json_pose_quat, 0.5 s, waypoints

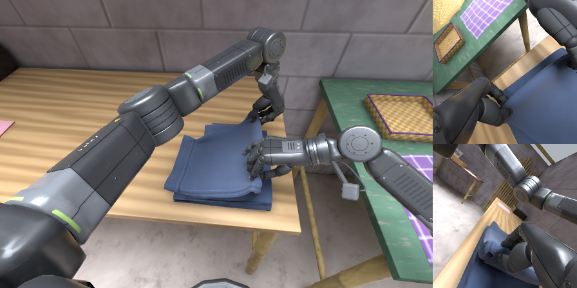R 392 23 112, -7 44 -90, -12 89 44, 2, tips 15 32 123, 21 49 125, 4 49 126, -13 48 122, -28 85 110. L 584 51 113, -6 43 -90, -13 89 43, 3, tips 17 -34 125, 21 -52 126, 6 -52 126, -13 -48 122, -28 -48 109. Base. Head 17 46. Camera 101 23 553, 62 21 -76, 29 -96 -2
{"right": {"position": [0.392, 0.023, 0.112], "rotation": [0.018, 0.067, -0.972, -0.226], "gripper": 0.002, "thumb": [0.015, 0.032, 0.123], "index": [0.021, 0.049, 0.125], "middle": [0.004, 0.049, 0.126], "ring": [-0.013, 0.048, 0.122], "little": [-0.028, 0.085, 0.110]}, "left": {"position": [0.584, 0.051, 0.113], "rotation": [0.017, 0.070, -0.972, -0.222], "gripper": 0.003, "thumb": [0.017, -0.034, 0.125], "index": [0.021, -0.052, 0.126], "middle": [0.006, -0.052, 0.126], "ring": [-0.013, -0.048, 0.122], "little": [-0.028, -0.048, 0.109]}, "base": [0.000, 0.000, 0.000], "head": [0.300, 0.799]}

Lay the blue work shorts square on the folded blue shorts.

{"right": {"position": [0.395, 0.009, 0.089], "rotation": [0.019, 0.066, -0.972, -0.225], "gripper": 0.001, "thumb": [0.021, 0.071, 0.103], "index": [0.018, 0.024, 0.112], "middle": [0.005, 0.035, 0.118], "ring": [-0.012, 0.047, 0.122], "little": [-0.028, 0.086, 0.110]}, "left": {"position": [0.588, 0.037, 0.089], "rotation": [0.016, 0.070, -0.973, -0.221], "gripper": 0.000, "thumb": [0.021, -0.078, 0.100], "index": [0.019, -0.026, 0.113], "middle": [0.005, -0.038, 0.118], "ring": [-0.012, -0.047, 0.122]}, "head": [0.298, 0.797]}
